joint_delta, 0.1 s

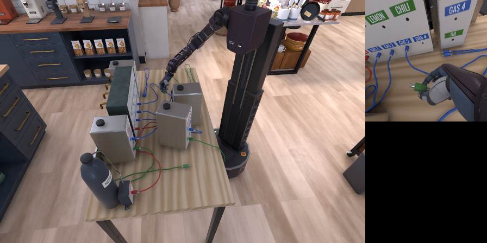R joints -8 45 -11 90 -131 34 -99, 440 -302 959, 36 70 -62, 57 -69 -46, 4, tips 13 28 104, 16 52 105, 6 38 53, -8 36 47, -19 35 43. Torso joints 912. Base. Camera 1078 677 1830, -44 -54 -71, -77 64 0

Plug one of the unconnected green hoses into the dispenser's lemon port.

R582468509477520624618496t504527487i502474486m500500500r500500500l500499500 B500500500
